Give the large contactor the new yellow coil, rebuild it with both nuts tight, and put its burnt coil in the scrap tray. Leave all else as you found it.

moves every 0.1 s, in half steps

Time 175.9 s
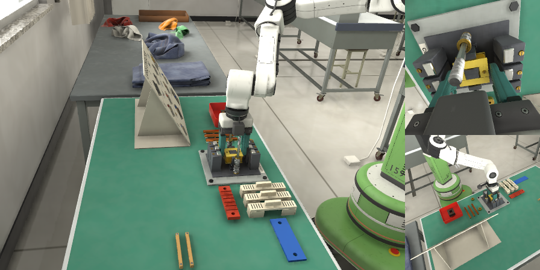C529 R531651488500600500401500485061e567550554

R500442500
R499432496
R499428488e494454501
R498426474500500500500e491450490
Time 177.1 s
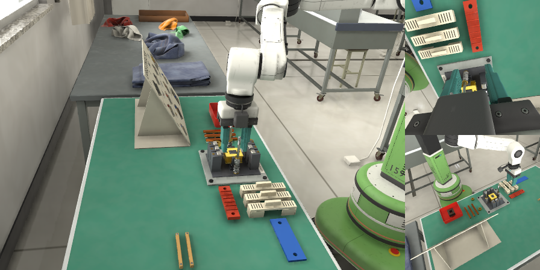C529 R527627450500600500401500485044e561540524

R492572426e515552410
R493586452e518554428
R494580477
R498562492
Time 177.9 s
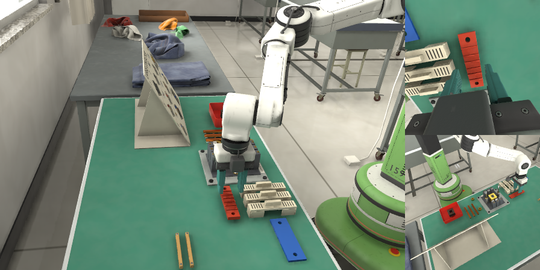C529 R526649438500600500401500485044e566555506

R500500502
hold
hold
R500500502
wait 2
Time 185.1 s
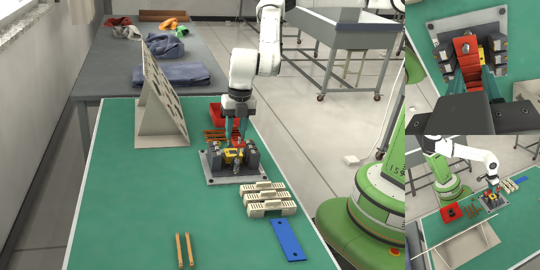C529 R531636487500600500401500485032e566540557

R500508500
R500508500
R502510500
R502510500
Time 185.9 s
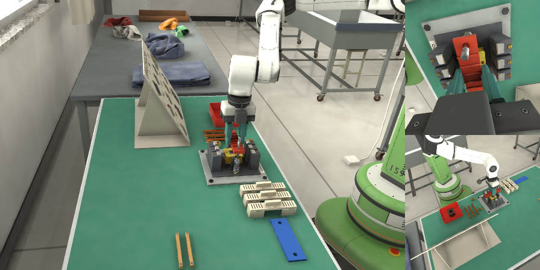C529 R531641487500600500401500485032e566543556

R500508500
R500510500
R500510500
R500510500
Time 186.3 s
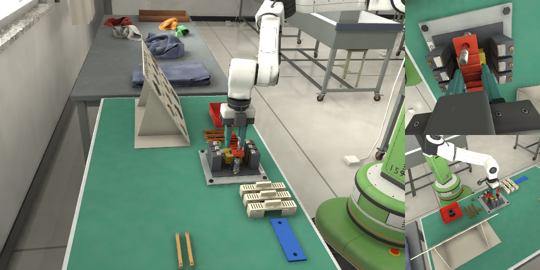C529 R531643487500600500401500485032e566545555

R502508501
R502508501
R500510500
R500508500
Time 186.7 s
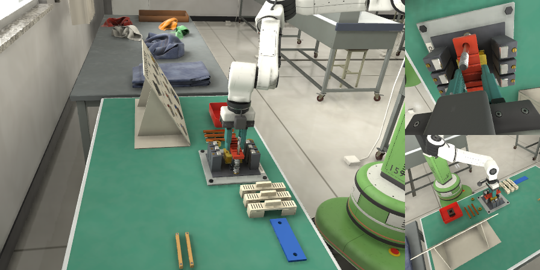C529 R531645487500600500401500485032e567547555

R500498500
hold
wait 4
R500498500500500500514
R500500502500500500512
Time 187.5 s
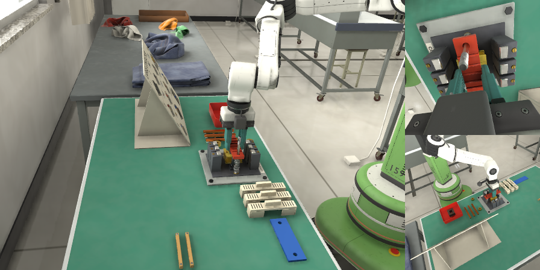C529 R531645487500600500401500485032e567547555

hold
hold
hold
hold
R500498500
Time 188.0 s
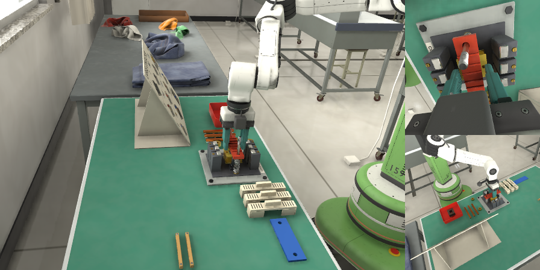C529 R531646487500600500401500485044e567547555

R500484500
R500460500500502500500
R501438506500506500500
R503426512500514500476
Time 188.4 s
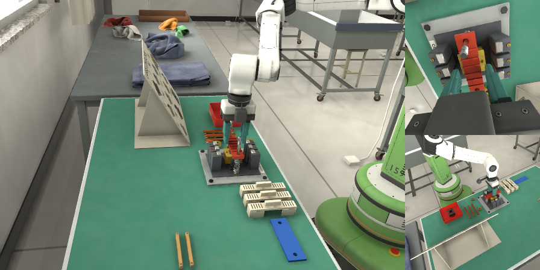C529 R531638487499600500401499487044e567543557

R502428526501530498500e507452531
R502434543501548498500e514454542
R501452557500564500500e521470553
R504476567500574500500e526486557
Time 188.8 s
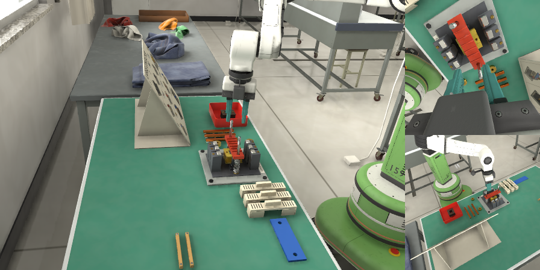C529 R532625496500600500402500519031e570534566

R503494573500580498500e531498558
R502500576500584500500e532500556
R504510577500586500500e533506554
R504516575500586500500e538514555
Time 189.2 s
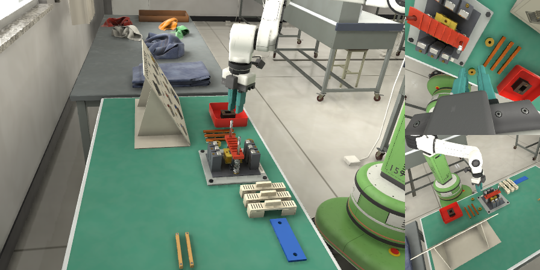C529 R533625512500600500431500572020e577534578

R503532571500582500500e536528547
R503558565500574500500e531542536
R502578551500556500500e524552521
R502588533500534500500e514560505
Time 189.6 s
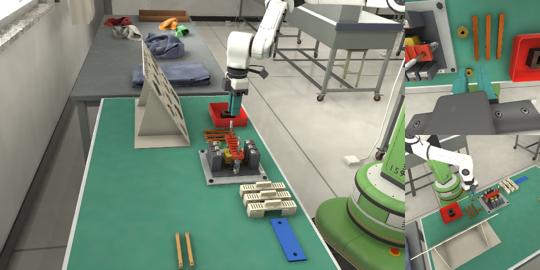C529 R533636525500600500477500597020e583542586

R502578516500518500500e507554496
R501558506e502540491
R500532500e501522494
R500512498e499508496
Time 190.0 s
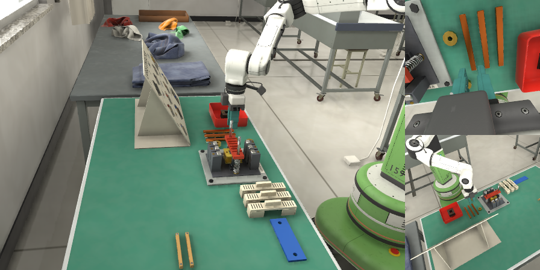C529 R533649527501600500485500599020e584551585

R500502500
hold
hold
R500510500
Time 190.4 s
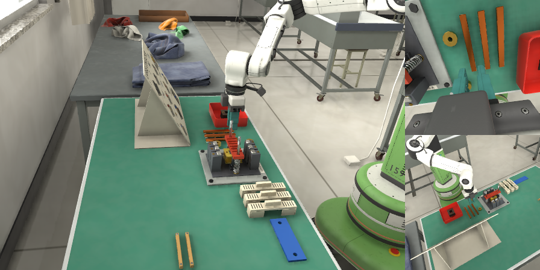C529 R533649527500600500485500599020e584551585

R500526500
R500540500
R500546500
R502542500
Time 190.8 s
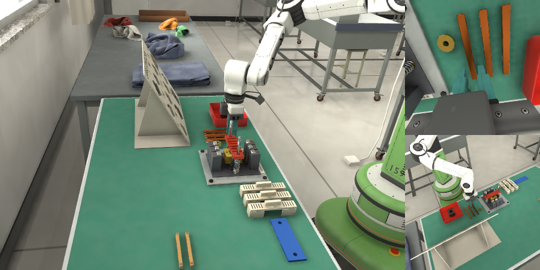C529 R533658527501600500485500599020e584557583

R500532500
R500520500
hold
hold
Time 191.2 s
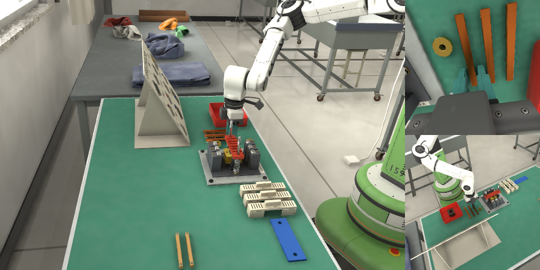C529 R533662527500600500485500599020e584560581

R500500500500500500480
Re498496499
hold
hold
hold
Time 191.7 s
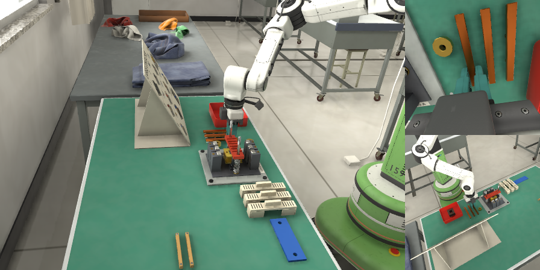C529 R533662527500600500485500599012e584559581

hold
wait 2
R500474500
R502450500
R500436500e498456517
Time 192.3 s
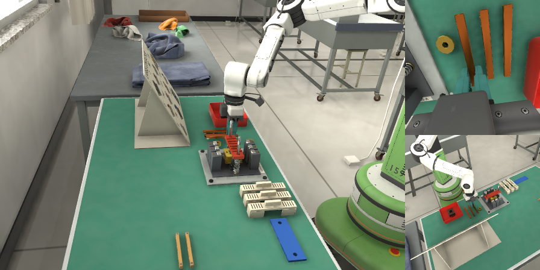C529 R533657527500600500485500599011e584557583

R501432498e497454515
R500426492e497450513
R503426485
R505426470500500500500
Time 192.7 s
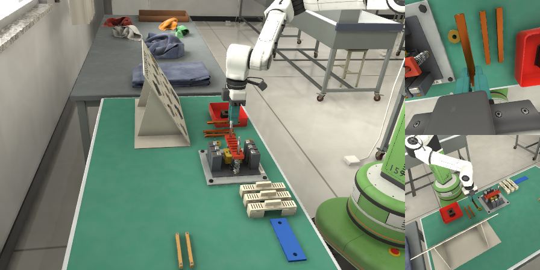C529 R533642525500600500485500599011e583547586

R508428457
R512436439e478468478
R512446423e468474462
R515458408e461482448
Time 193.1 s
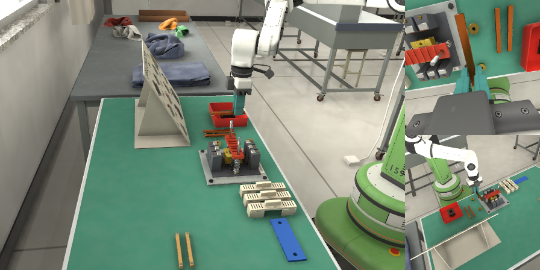C529 R535628513500600500485500599011e579540581

R517468399e462492443
R518480397e462502435
R517492399e462506429
R514516412
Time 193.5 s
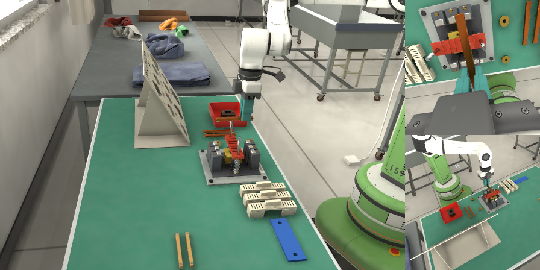C529 R539624492500600500485500599011e571539568

R510538432
R508556455
R505560476
R502554491e501532485
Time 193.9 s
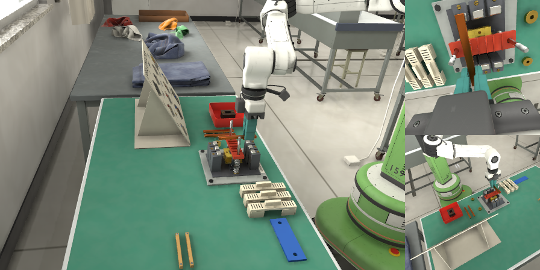C529 R541634481501600500485500599011e568548558

R501540498e502524491
R500522500e501512496
hold
hold
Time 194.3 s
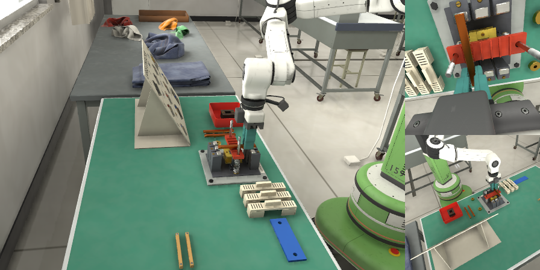C529 R541640481500600500485500599011e568551556

hold
R500500500
R500504498
R500508498
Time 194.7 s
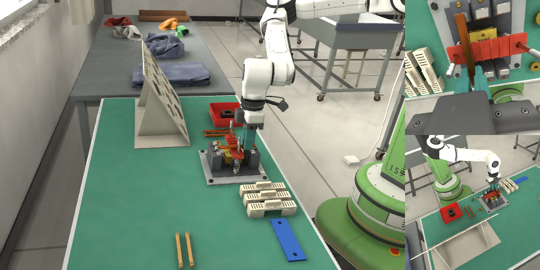C529 R541641480500600500485500599011e568551556

R500510500
R500510500
R500508500
R502506500
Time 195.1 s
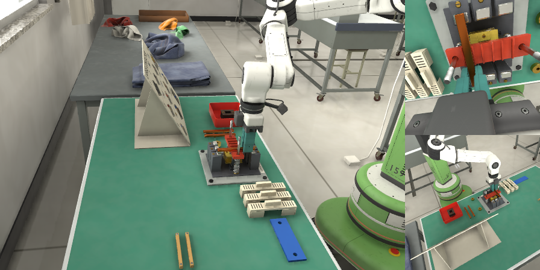C529 R541643480500600500485500599011e568553556

hold
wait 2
R500498500500500500500
hold
hold
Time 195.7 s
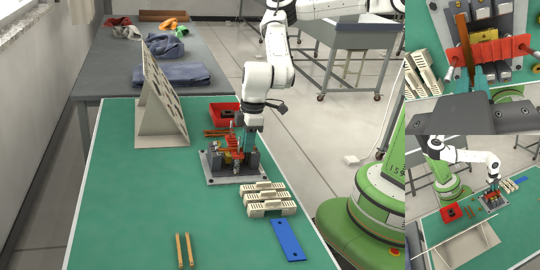C529 R541643480500600500485500599011e568553556

hold
R500500500500500500514
R500500500500500500508
hold
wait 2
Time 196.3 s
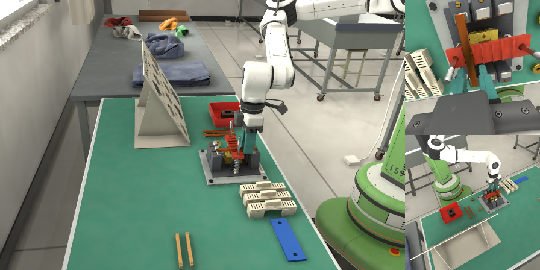C529 R541643480500600500485500599025e568553556

hold
hold
hold
R500490502
R501470504
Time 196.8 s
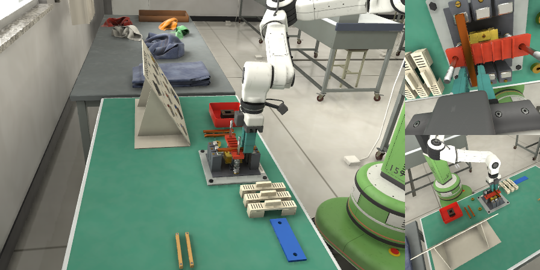C529 R541642481500600500485500599019e568552556

R499454513
R494454534
R490472560e514470548
R488500585
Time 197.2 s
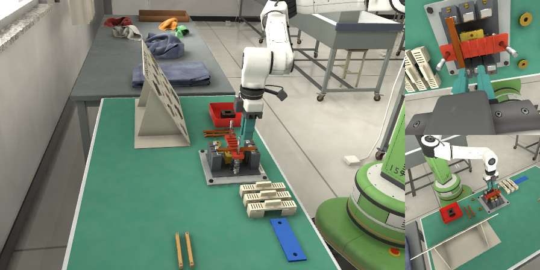C529 R540634488500600500485500599019e570547563

R485524600
R484534607
R482536605e537504559
R483536607e535502553
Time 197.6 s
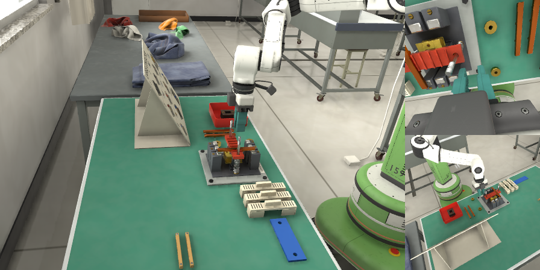C529 R536640509500600500485500599019e577548577

R484534605e537502551
R485534598e533506542
R487528583
R490520562
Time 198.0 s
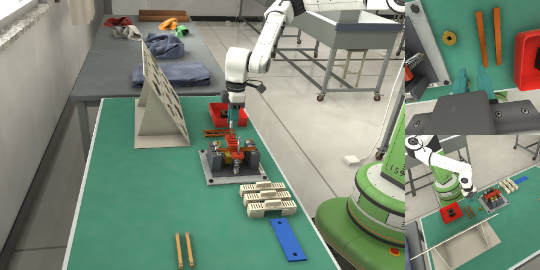C529 R533647530500600500485500599019e584549586

R495512538
R496506519
hold
hold
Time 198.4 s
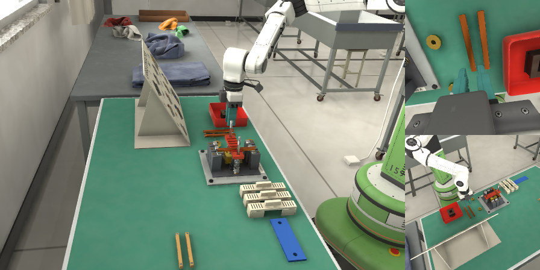C529 R532649535500600500485500599019e586549588

hold
R500516500
R500534500
R501544498
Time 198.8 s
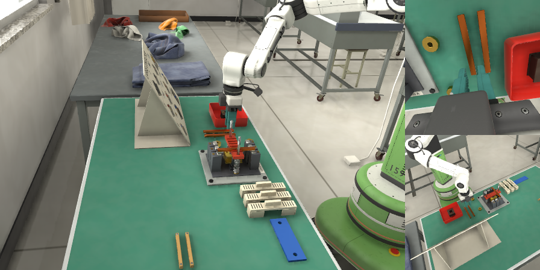C529 R532654535500600500485500599019e586552587

R501544498
R500538500e497520488
R500530500
R500516500
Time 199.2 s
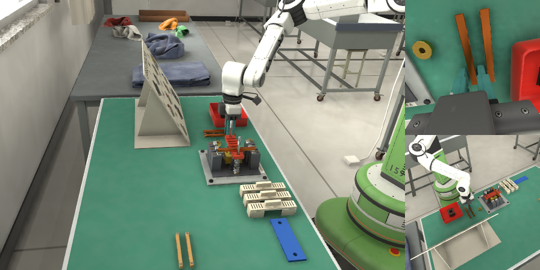C529 R532661535500600500485500599019e586557585

hold
hold
R500498500500500500481
hold
hold
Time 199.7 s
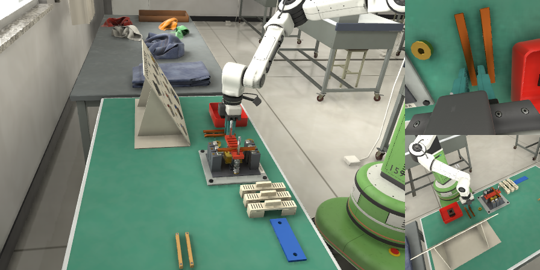C529 R532662535500600500485500599015e586557585

hold
hold
hold
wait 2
R500478500
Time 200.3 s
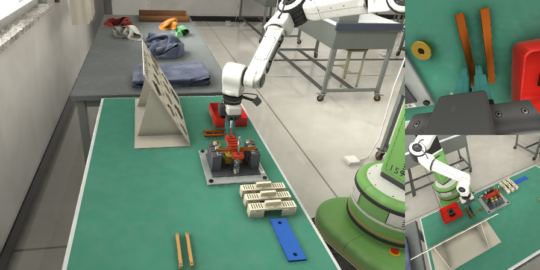C529 R532662535500600500485500599011e586557585

R500454498
R501438496
R502432491e497458511
R504430483e494452508
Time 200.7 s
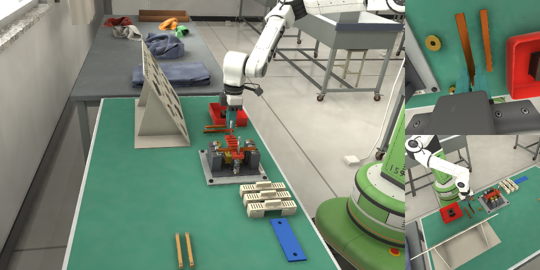C529 R532650534500600500485500599011e586550588

R504428472e493454504
R507432459e486460493
R510434446
R512442431
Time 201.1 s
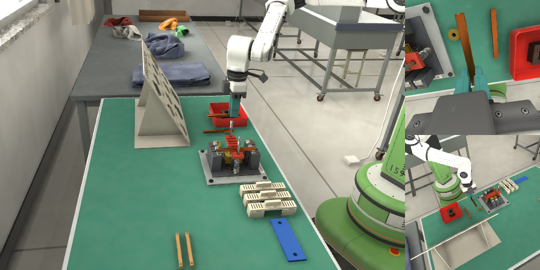C529 R533635526500600500485500599011e583541587

R514450421
R515458410e465484455
R516466406e463488449
R516476406e464498445
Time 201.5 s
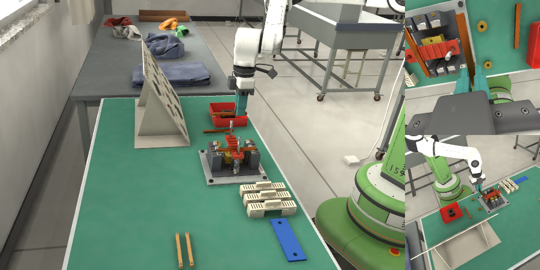C529 R537626507500600500485500599011e576538578

R515488408e465504440
R514512423e469516442
R510536440e478528450
R506552464
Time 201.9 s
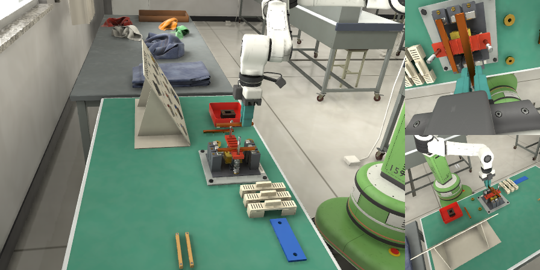C529 R539629491500600500485500599011e570541566

R504556481
R500548492
R501536498
R502520500
